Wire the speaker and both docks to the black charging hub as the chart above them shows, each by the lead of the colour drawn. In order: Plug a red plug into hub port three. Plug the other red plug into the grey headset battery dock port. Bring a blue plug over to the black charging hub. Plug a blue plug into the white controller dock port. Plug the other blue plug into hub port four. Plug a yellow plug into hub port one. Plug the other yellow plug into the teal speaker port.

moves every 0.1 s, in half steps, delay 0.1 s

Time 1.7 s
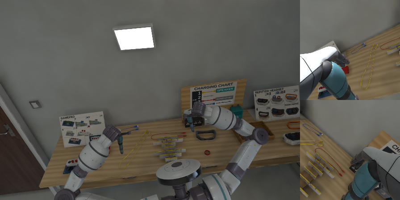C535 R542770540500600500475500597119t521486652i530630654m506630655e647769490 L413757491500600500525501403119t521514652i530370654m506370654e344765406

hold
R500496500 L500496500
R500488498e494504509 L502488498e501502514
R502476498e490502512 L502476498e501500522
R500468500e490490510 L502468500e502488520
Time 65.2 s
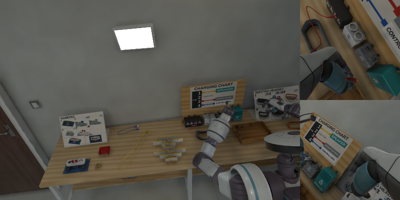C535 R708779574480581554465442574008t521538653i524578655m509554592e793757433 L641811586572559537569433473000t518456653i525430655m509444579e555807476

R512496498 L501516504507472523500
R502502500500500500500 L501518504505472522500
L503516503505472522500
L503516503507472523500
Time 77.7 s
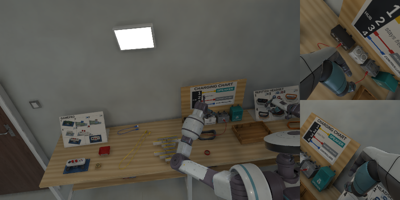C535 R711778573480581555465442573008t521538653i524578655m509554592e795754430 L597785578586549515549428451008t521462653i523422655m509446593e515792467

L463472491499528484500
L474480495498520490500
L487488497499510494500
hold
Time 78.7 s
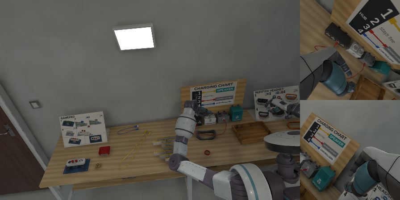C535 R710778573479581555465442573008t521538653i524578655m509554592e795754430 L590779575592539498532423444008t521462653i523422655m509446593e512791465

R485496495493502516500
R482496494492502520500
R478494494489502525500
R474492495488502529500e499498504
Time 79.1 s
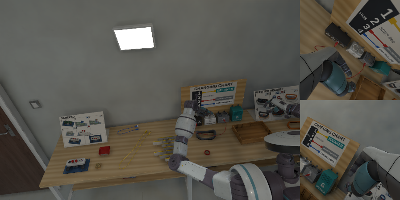C535 R707778572470581551473442577008t521538653i524578655m509554592e795755430 L590779575592539498532423444008t521462653i523422655m509446593e512791465

R470490494485502534500e499496504
R467488491482502539500e499498504
R465486491480504543500e497500507
R465484491479504545500
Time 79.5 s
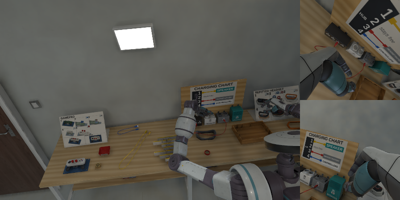C535 R700775570452576543488446583008t521538653i524578655m509554592e795754431 L590779575592539498532423444008t521462653i523422655m509446593e512790465

R463478491476504550500
R463478491472504553500e495508507
R464474493469504558500e496502509
R466468493468504560500e496500509
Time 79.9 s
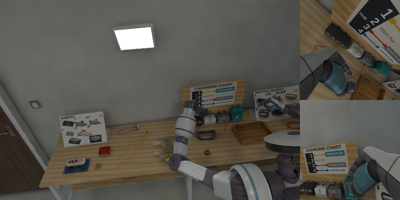C535 R691771568427561532509462592008t521538653i524578655m509554592e794756433 L591779575592539498532423444008t521462653i523422655m509446593e512791465

R468468494464504563500e496504509
R471464498462504563500e496504509
R475464499461504566500e496504509
R480464502457504568500e494508509
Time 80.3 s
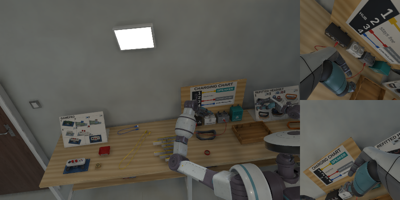C535 R683762566407529522522495597008t521538653i524578655m509554592e793756435 L590779575592539498532423444008t521462653i523422655m509446593e512791465

R482466504454504571500e494508509
R487466507452504572500e494504511
R492468510450504572500e494504511
R495472513448504572500e494504511
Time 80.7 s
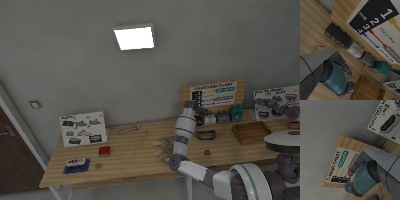C535 R679752567404485523516539591008t521538653i524578655m509554592e792757437 L591779575592539498532423444008t521462653i523422655m509446593e512791465

R499474516446502575500e492506512
R502482518444502575500e492508512
R506486519444502575500e492506512
R504494520444500575500e494504511
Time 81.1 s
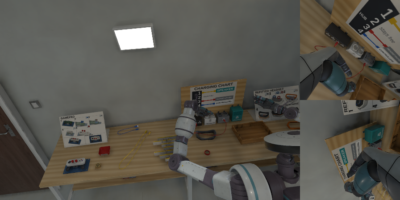C535 R679745571424449539485573567008t521538653i524578655m509554592e790759439 L590779575592539498532423444008t521462653i523422655m509446593e512790465

R507498521442500574500
R507506521442498574500
R504508520442498574500
R502520518442498574500
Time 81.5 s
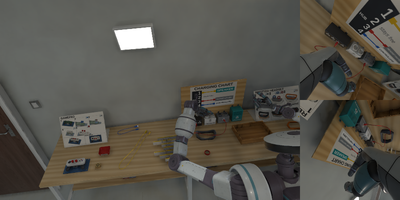C535 R682744577457437565442574533008t521538653i524578655m509554592e789760442 L590779575592539498532423444008t521462653i523422655m509446593e512791465

R499518516444498573500e492502512
R497524513444498571500e494496511
R494524511442498574500
R491530508444498571500
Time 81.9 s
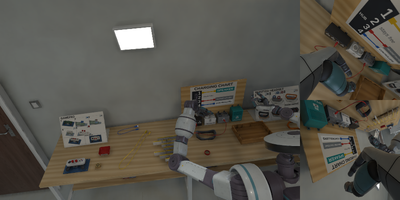C535 R683749581487456589409541507008t521538653i524578655m509554592e787761444 L591779575592539498532423444008t521462653i523422655m509446593e512791465

R489528506447498566500e494504509
R487526505448498564500e494500509
R484526501450498564500e494502509
R484526499452498561500e494504509
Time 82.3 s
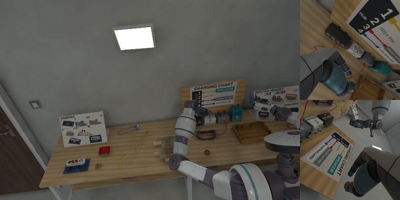C535 R681757583499493600400491499008t521538653i524578655m509554592e786762446 L591779575592539498532423444008t521462653i523422655m509446593e512791465

R481526498455500559500e494506509
R481520498457500556500e493506508
R481520496458500554500e493506508
R483518495461502549500e493504508
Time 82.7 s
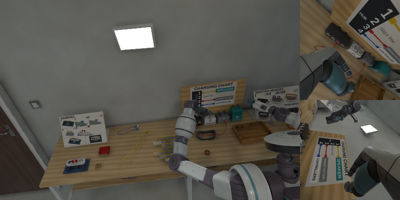C535 R677764583494527596414450509008t521538653i524578655m509554592e784763448 L590779575592539498532423444008t521462653i523422655m509446593e512791465

R483518495465502546500e495504507
R483512495466502544500e493506508
R485512495469502539500e495504505
R485510497473502536500e497502505
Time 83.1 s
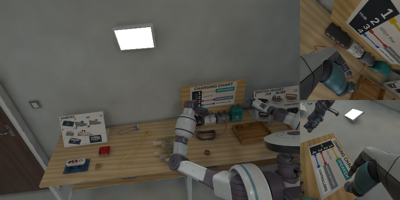C535 R673768581482549585437428528008t521538653i524578655m509554592e783764450 L590779575592539498532423444008t521462653i523422655m509446593e512791465

R487510497474502532500
R487508497478502529500
R489504496481502525500
R491506496484500520500e498498502
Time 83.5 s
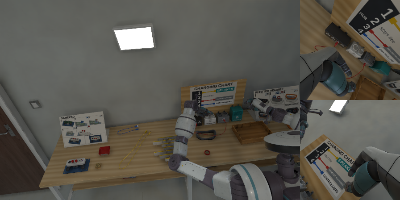C535 R669771580468559574458421545008t521538653i524578655m509554592e782765451 L590779575592539498532423444008t521462653i523422655m509446593e512791465

R493502497487500517500e498498502
R496504499491502514500
R498504498494502509500
R498500500497500505500
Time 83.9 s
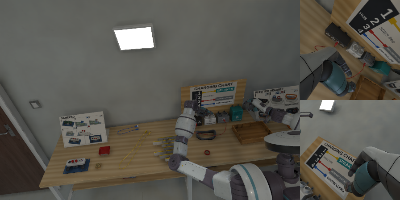C535 R667772579462562569467421552008t521538653i524578655m509554592e782765451 L590779575592539498532423444008t521462653i523422655m509446593e512791465

R500500500498500500500
hold
hold
hold
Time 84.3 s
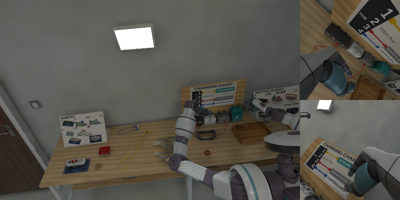C535 R667772579461562568469422554008t521538653i524578655m509554592e782765451 L590779575592539498532423444008t521462653i523422655m509446593e512791465

R500500500
B500502501
B501504501
L498500500 B502507502
B502509502
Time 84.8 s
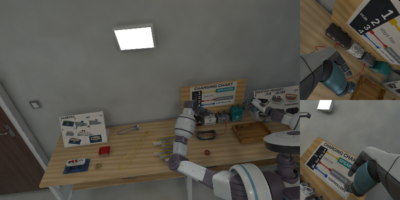C535 R666772579461562568469422554008t521538653i524578655m509554592e781765452 L589779575592540498532423444008t521462653i523422655m509446593e511791465

B503511503
B503513504
B504515504
B504517504
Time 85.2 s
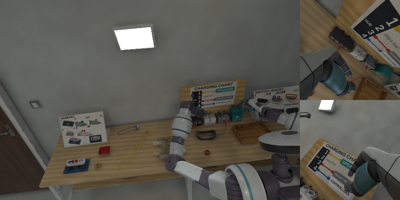C535 R658772580460562567468422553008t521538653i524578655m509554592e775765454 L582779576592540499532423445008t521462653i523422655m509446593e505791465

B505519505
B505521506
B505523507
B506524507
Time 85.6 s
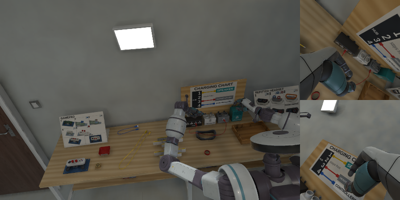C535 R646772583459562567467422553008t521538653i524578655m509554592e766765458 L570779576592540500533423445008t521462653i523422655m509446593e496791465

B506526507
B507528508
B507530508
B508531509
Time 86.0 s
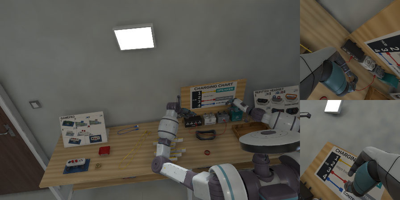C535 R630772585457562566466422552008t521538653i524578655m509554592e752765463 L553779577592540503534423446008t521462653i523422655m509446593e482791464

B508533509
B508534510
B508535510
B508536510
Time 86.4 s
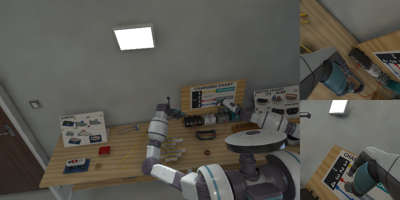C535 R609772587456562565464422551008t521538653i524578655m509554592e736765469 L533779577592539505536423447008t521462653i523422655m509446593e465791462

B509537510
B509538510
B509539511
B509539511
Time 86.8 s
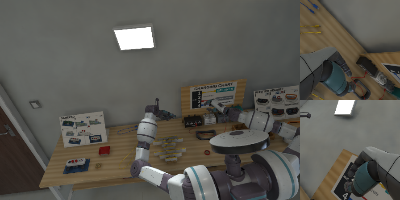C535 R586772589454562563463422550008t521538653i524578655m509554592e716765475 L510779577592539508538423448008t521462653i523422655m509446593e446791460

B510540511
B510541511
B510541512
B509541512
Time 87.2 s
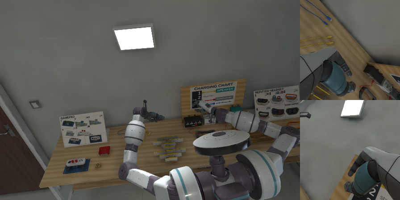C535 R561772591452562562461422549008t521538653i524578655m509554592e695765480 L485779576591539511539423449008t521462653i523422655m509446593e426791457

B509541511
B510541511
B510540511
B510540512
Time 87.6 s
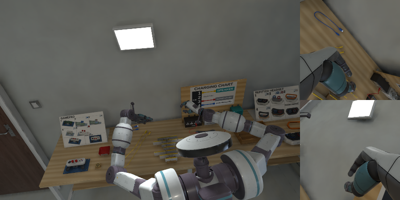C535 R535771591449562560460422547008t521538653i524578655m509554592e673765486 L460779574591539514541423451008t521462653i523422655m509446593e405791453

B509540511
B509540511
B509539511
B509538511
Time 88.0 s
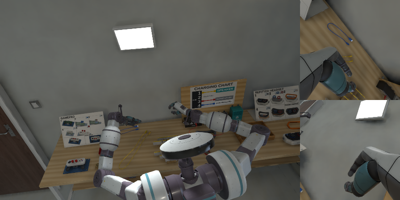C535 R510772591447562558458422546008t521538653i524578655m509554592e651765490 L436779571590539517543423452008t521462653i523422655m509446593e384791448

B509537510
B509536510
B508535510
B508534510
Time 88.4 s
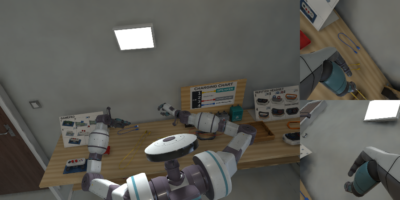C535 R487772590446562556457422545008t521538653i524578655m509554592e631765494 L413779568590539520544423453008t521462653i523422655m509446593e365791443

B508533509
B508531508
B507529508
B507528508
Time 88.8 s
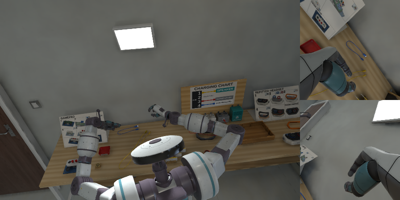C535 R464772589444562555455422543008t521538653i524578655m509554592e609765497 L391779564589539523545423455008t521462653i523422655m509446593e345791437

B506527508
B506525507
B505523506
B505521506
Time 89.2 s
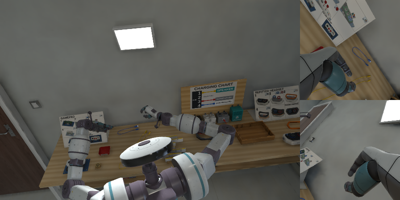C535 R450772587443562554454422542008t521538653i524578655m509554592e598765498 L378779561589539524546423456008t521462653i523422655m509446593e336791434

B505519505
B504517505
B504515504
B503513504
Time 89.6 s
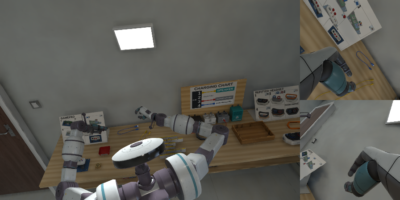C535 R439772586442562553454422542008t521538653i524578655m509554592e588765499 L367779559588539526547423456008t521462653i523422655m509446593e326791431

B503510503
B502508502
B501506502
B501505501
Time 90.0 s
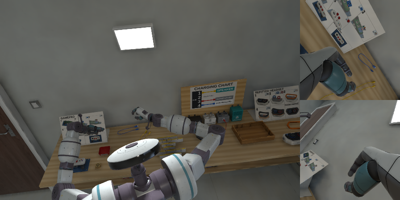C535 R433772585442562552453422541008t521538653i524578655m509554592e582765499 L361779557588539526547423457008t521462653i523422655m509446593e321791429

hold
hold
hold
hold
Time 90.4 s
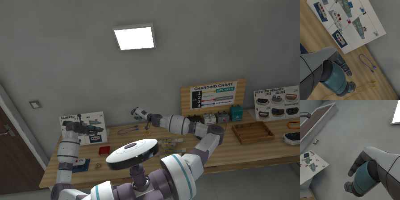C535 R431772585442562552453422541008t521538653i524578655m509554592e580765499 L360779557588539527547423457008t521462653i523422655m509446593e319791428

hold
hold
R496512509495504497500t500499500 L497506515
R494526522488508492500 L496512531t500504500i500496500
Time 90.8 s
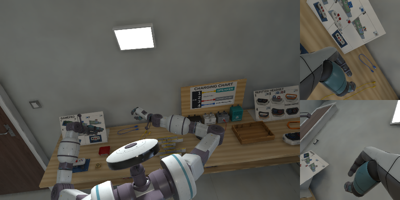C535 R431773585443563552453423543008t521538653i524578655m509554592e580765500 L360779558588539527547423457008t521462653i523422655m509446593e320790429

R493540536481514490500 L493520553t500507500i499493500
R491552545475518487500 L489526566
R488556548472518483500 L491528571500500502500
R490554547474518483500 L492528567500500502500
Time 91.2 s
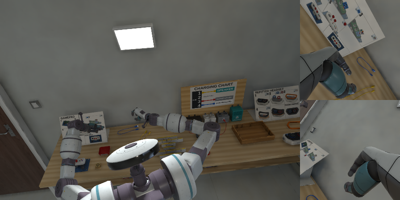C535 R430782593453574548453433558009t521537653i524578655m509554592e575761504 L358783569588539526547423457018t521468653i523415655m509446593e324789436

R489554545474520483500e449470537 L493522555
R489556545474520483500 L494516540
R488554548474520483500 L496506521
R490556549474520483500
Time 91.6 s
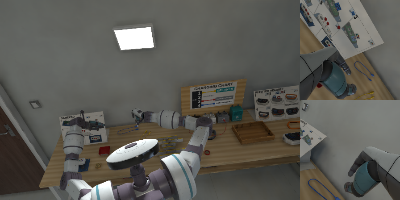C535 R429794603468587537455452575009t521537653i524578655m509554592e564755512 L357787580588540525547423456018t521469653i522415655m509446593e329786445

R490554549474518483500
R490556549474518483500e423486533
R488558550474520483500e418488530
R488558550474520483500e408494530
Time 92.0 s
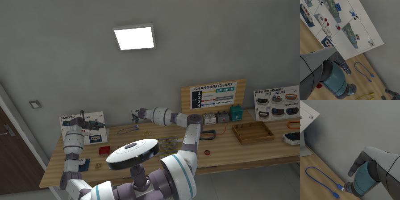C535 R427807613484596522462473589009t521537653i524578655m509554592e548753519 L356787580588540526548423457018t521469653i522415655m509446593e330786445

R488558550474520483500
R490556549476518485500
R492546539481516488500
R494532528488512490500 L500500500
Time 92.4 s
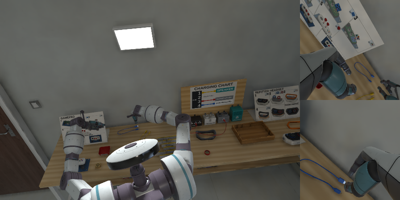C535 R425820623496600504473495596009t521537653i524578655m509554592e528753524 L356787580588540526548423457018t521469653i522415655m509446593e330786445

R497514515494506493500
hold
R502500500
hold
